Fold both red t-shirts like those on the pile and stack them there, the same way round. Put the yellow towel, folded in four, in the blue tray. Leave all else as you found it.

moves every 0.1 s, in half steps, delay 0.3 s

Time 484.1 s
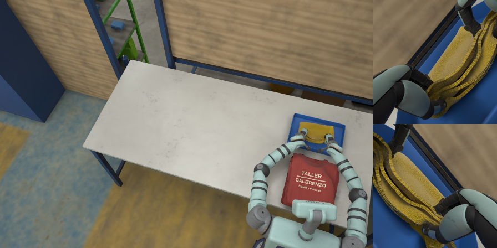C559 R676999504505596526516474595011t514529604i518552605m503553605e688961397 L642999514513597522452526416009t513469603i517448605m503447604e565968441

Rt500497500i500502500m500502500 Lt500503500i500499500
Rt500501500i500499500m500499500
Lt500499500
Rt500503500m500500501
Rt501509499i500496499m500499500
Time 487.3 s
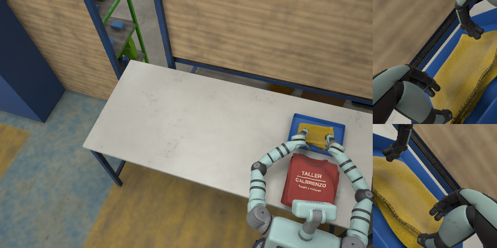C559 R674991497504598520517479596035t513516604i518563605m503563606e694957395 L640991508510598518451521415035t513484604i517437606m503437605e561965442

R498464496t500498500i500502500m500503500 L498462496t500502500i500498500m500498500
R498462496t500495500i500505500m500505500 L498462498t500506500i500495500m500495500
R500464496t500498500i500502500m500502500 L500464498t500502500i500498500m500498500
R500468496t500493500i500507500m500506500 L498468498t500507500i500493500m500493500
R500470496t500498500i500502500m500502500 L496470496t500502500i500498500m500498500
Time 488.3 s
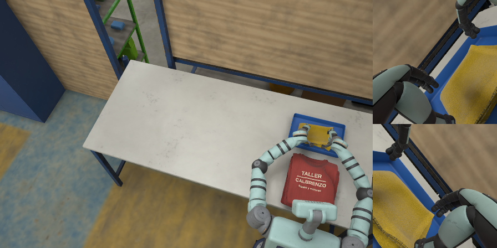C559 R674978497504598520517479596052t513507604i518572605m503572605e694951395 L640978508510598518451521415053t512493604i518428606m503428605e561958443

R503470490t500498500i500502500m500502500 L492470494t500503500i500498500m500498500
R503466490t500493500i500507500m500507500 L492468494t500508500i500493500m500493500e498480500
R503464488t500497500i500502500m500502500 L492464494t500503500i500498500m500497500
R503458486t500493499i500507499m500507500 L490456491t500507499i500494499m500493500
R503454484t500497500i500502500m500502500 L489452489t500503500i500498499m500497500
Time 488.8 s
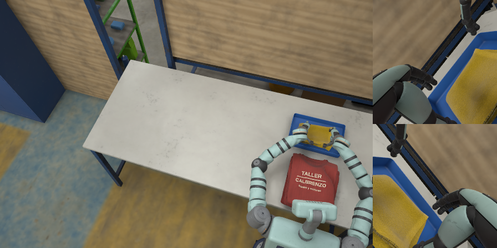C559 R675971496504598520517479596067t512500604i518579606m503580605e695947395 L638971507510598518451521415068t512501604i518420606m504420605e561955444

R503448484t500494499i500506499m500506500 L489446487t500505499i500495499m500494500
R503446482t500499500i500501500m500501500 L487446487t500501500i500498500m500498500
R503452482t500497499i500503499m500504500 L489454489t501502499i500497499m500496500
R501466486 L491466489m500498500
R500482492 L494480494
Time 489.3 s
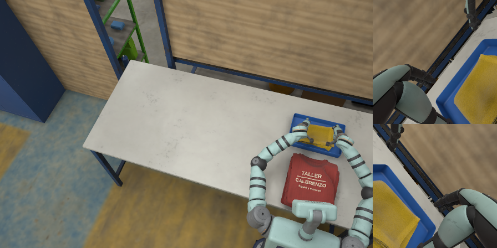C559 R676960493504598520517479596080t512493604i518586605m503585605e697941394 L636960506510598518451521415081t512508604i518414605m503414605e559949444

Li500497499
Lt500501500
hold
hold
hold
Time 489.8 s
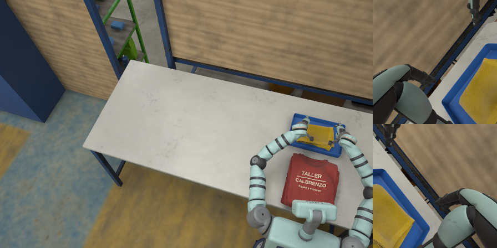C559 R676953490504598520517479596080t512490603i518589604m503589605e697938393 L634952504510598518451521415081t513510603i518414605m503410605e558945444

hold
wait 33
R497492482502498500500 L489490485502504500500
R496488466 L476480471502508498500
R495482452502496500500 L464470458500512498500
R493480442500494500500 L457466451500516500500
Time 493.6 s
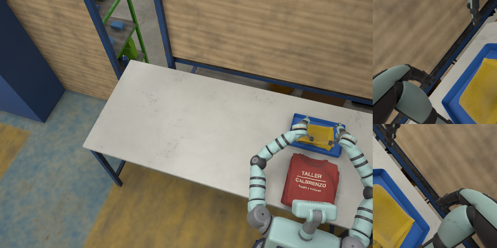C559 R676953490504598521517479596080t512490603i518589604m503589605e699938392 L633952504510598518451521415081t513511603i518412605m503410605e557946444

R496482438500494500500 L453466447502518500500
R498482438502494500500 L451468447500518498500
R498482438500494500500 L451472447500518498500
R502484438500494500500 L453476447500518500500
R504486438500492500500 L453480447500518500500
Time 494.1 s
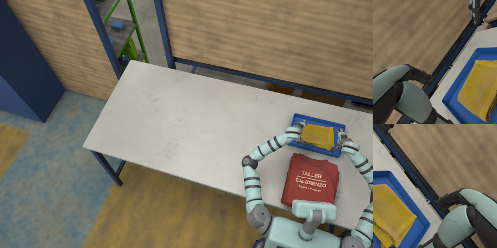C559 R675948476503597523512477596080t512490603i518589604m503589605e710937384 L623945492514597519440523423081t513511603i518412605m503410605e541945444

R504486438500492500500e532492462 L451482447500518500500
R506486440500492500500e530490460 L451486447500522500500
R508486440500490500500 L451490447498526500500
R510488440500488500500 L451492447498526500500
R511488441500488502500 L451492447498528500500
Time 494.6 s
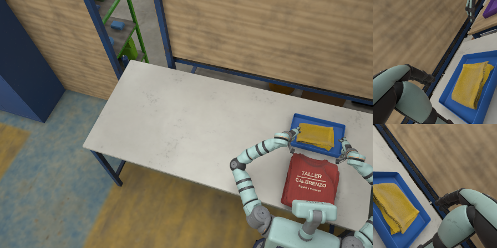C559 R676945460502597525506475597080t512490603i518589604m503589605e720935372 L610940478518597517428525435081t513511603i518412605m503410605e525945440

R513490441498490502500 L451492447498528500500
R515488441498490500500 L451492445498528500500
R515488441500488500500 L451492445500528500500
R517490441500488500500 L449494447500528500500
R519492441500488500500 L449494447498528500500e464512472
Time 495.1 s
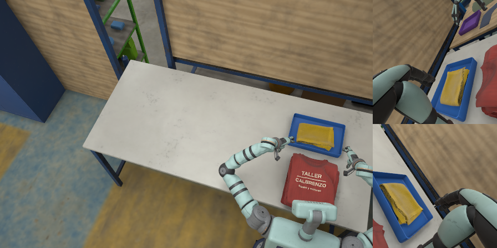C559 R678943445499597525497475597080t512490603i518589604m503589605e727935361 L598939465522597512415525453081t513511603i518412605m503410605e512946434

R521490441500488500500 L451494447498528500500e466516472
R523490441500488500500 L451496445498528500500e466516470
R523492443498490502500 L451496447500528500500
R519494453498492502500 L460496458500522500500
R514496469500494500500 L472498470498514500500
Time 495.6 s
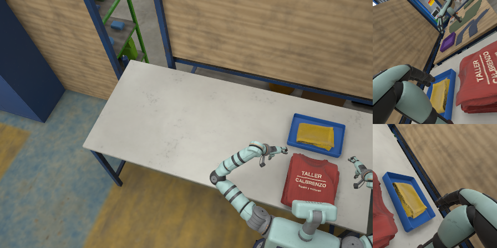C559 R683941429497596526486474595080t512490603i518589604m503589605e733934344 L584938451525597507406526477081t513511603i518412605m503410605e500949424

R507498484 L485498485498508502500
R502498496
hold
hold
hold
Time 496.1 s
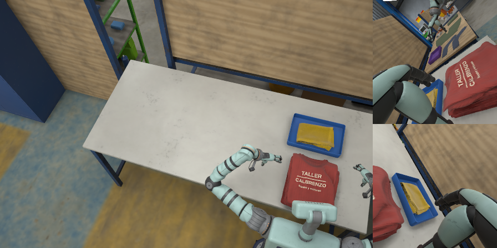C559 R687940419495596526480474594080t512490603i518589604m503589605e734932330 L575938441526597502404526493081t513511603i518412605m503410605e494951419

hold
hold
hold
hold
hold
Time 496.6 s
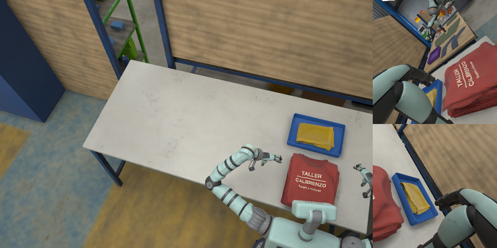C559 R687940419495597525480474594080t512490603i518589604m503589605e734932330 L575937441526597502404526493081t513511603i518412605m503410605e494951419

hold
hold
hold
hold
hold
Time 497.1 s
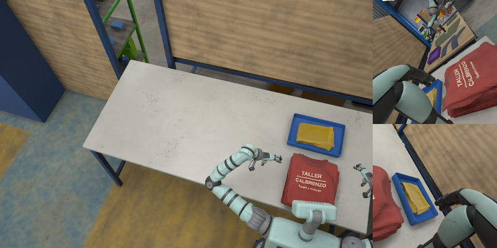C559 R687940419495597525480474594080t512490603i518589604m503589605e734932330 L575937441526597502404526493081t513511603i518412605m503410605e494951419

hold
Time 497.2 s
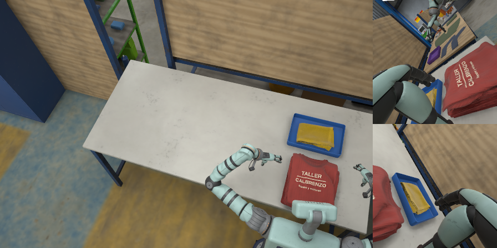C559 R687940419495597525480474594080t512490603i518589604m503589605e734932330 L575937441526597502404526493081t513511603i518412605m503410605e494951419

hold
hold
hold
hold
hold
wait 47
done
